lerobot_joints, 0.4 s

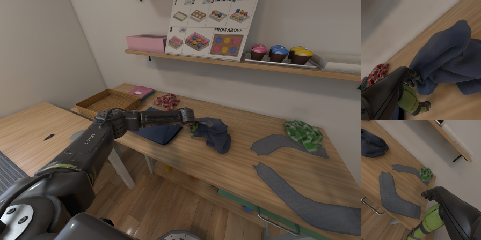R joints 39 131 -45 125 113 -37 6, 317 -454 1085, 0 0 -100, 100 0 0, 96, tips 15 -12 123, 21 106 124, 4 106 125, -13 107 122, -28 104 102. L joints 77 31 -90 85 45 -62 65, 606 127 883, 1 0 -100, -100 0 -1, 52, tips 15 -13 124, 21 -80 125, 4 -80 125, -12 -81 122, -28 -83 109. Torso joints 431. Base. Head 20 40. Camera 101 28 1409, 72 26 -64, 34 -94 0
{"right_j1.pos": 38.8, "right_j2.pos": 131.1, "right_j3.pos": -44.8, "right_j4.pos": 125.4, "right_j5.pos": 113.5, "right_j6.pos": -37.4, "right_j7.pos": 5.6, "right_grip.pos": 100, "right_thumb_x.pos": 14.9, "right_thumb_y.pos": -12.0, "right_thumb_z.pos": 123.1, "right_index_x.pos": 21.1, "right_index_y.pos": 105.6, "right_index_z.pos": 124.2, "right_middle_x.pos": 3.9, "right_middle_y.pos": 106.3, "right_middle_z.pos": 125.3, "right_ring_x.pos": -12.6, "right_ring_y.pos": 106.7, "right_ring_z.pos": 121.6, "right_little_x.pos": -28.2, "right_little_y.pos": 104.4, "right_little_z.pos": 102.2, "left_j1.pos": 76.7, "left_j2.pos": 31.2, "left_j3.pos": -90.5, "left_j4.pos": 84.7, "left_j5.pos": 45.4, "left_j6.pos": -62.1, "left_j7.pos": 65.2, "left_grip.pos": 54, "left_thumb_x.pos": 15.3, "left_thumb_y.pos": -13.1, "left_thumb_z.pos": 124.4, "left_index_x.pos": 21.0, "left_index_y.pos": -80.1, "left_index_z.pos": 125.0, "left_middle_x.pos": 4.1, "left_middle_y.pos": -80.4, "left_middle_z.pos": 125.1, "left_ring_x.pos": -12.4, "left_ring_y.pos": -81.2, "left_ring_z.pos": 121.7, "left_little_x.pos": -27.6, "left_little_y.pos": -83.1, "left_little_z.pos": 109.0, "t1.pos": 430.6, "forward.pos": 0.0, "left.pos": 0.0, "turn_left.pos": 0.0, "pan.pos": 20.1, "tilt.pos": 40.1}

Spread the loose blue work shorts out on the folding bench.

{"right_j1.pos": 38.9, "right_j2.pos": 131.2, "right_j3.pos": -44.8, "right_j4.pos": 125.5, "right_j5.pos": 113.5, "right_j6.pos": -37.4, "right_j7.pos": 5.6, "right_grip.pos": 100, "right_thumb_x.pos": 14.9, "right_thumb_y.pos": -12.0, "right_thumb_z.pos": 123.1, "right_index_x.pos": 21.1, "right_index_y.pos": 105.6, "right_index_z.pos": 124.3, "right_middle_x.pos": 3.9, "right_middle_y.pos": 106.3, "right_middle_z.pos": 125.3, "right_ring_x.pos": -12.6, "right_ring_y.pos": 106.7, "right_ring_z.pos": 121.6, "right_little_x.pos": -28.2, "right_little_y.pos": 104.3, "right_little_z.pos": 102.2, "left_j1.pos": 78.7, "left_j2.pos": 32.3, "left_j3.pos": -89.2, "left_j4.pos": 86.8, "left_j5.pos": 47.4, "left_j6.pos": -64.7, "left_j7.pos": 64.1, "left_grip.pos": 54, "left_thumb_x.pos": 15.3, "left_thumb_y.pos": -12.6, "left_thumb_z.pos": 123.6, "left_index_x.pos": 21.0, "left_index_y.pos": -80.6, "left_index_z.pos": 125.0, "left_middle_x.pos": 4.1, "left_middle_y.pos": -80.9, "left_middle_z.pos": 125.6, "left_ring_x.pos": -12.4, "left_ring_y.pos": -81.1, "left_ring_z.pos": 121.7, "left_little_x.pos": -27.4, "left_little_y.pos": -82.9, "left_little_z.pos": 108.8, "t1.pos": 430.6, "forward.pos": 0.0, "left.pos": 0.0, "turn_left.pos": 0.0, "pan.pos": 20.1, "tilt.pos": 40.1}
